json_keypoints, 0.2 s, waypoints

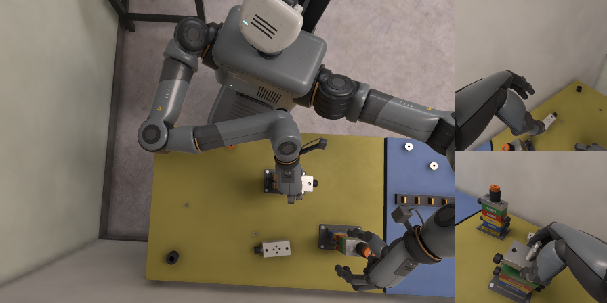R 340 231 212, -9 28 -95, 94 33 0, 43, tips 17 18 123, 26 77 125, 6 77 124, -14 43 57. L 452 331 475, 5 -38 -93, -99 -14 0, 60, tips 17 -8 124, 27 -85 125, 6 -85 125, -13 -40 67. Base. Camera 411 36 1126, -8 -4 -100, -40 92 0
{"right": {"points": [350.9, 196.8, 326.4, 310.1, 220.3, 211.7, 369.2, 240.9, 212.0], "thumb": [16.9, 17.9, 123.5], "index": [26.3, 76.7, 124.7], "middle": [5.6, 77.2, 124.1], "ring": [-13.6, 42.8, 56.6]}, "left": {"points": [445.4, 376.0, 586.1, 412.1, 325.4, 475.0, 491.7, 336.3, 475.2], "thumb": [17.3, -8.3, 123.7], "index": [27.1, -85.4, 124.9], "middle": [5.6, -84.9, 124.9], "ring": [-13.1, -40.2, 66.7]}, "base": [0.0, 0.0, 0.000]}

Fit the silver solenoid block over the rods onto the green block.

{"right": {"points": [350.3, 197.0, 325.8, 316.6, 223.0, 211.1, 361.7, 238.7, 211.3], "thumb": [21.2, 55.8, 111.2], "index": [24.3, 55.4, 119.6], "middle": [5.6, 59.0, 118.8], "ring": [-13.4, 42.8, 56.5]}, "left": {"points": [445.0, 375.6, 586.4, 411.8, 325.1, 475.2, 491.1, 336.0, 475.4], "thumb": [17.2, -8.5, 123.8], "index": [27.2, -85.7, 124.8], "middle": [5.6, -85.4, 124.9], "ring": [-13.0, -40.6, 67.2]}}
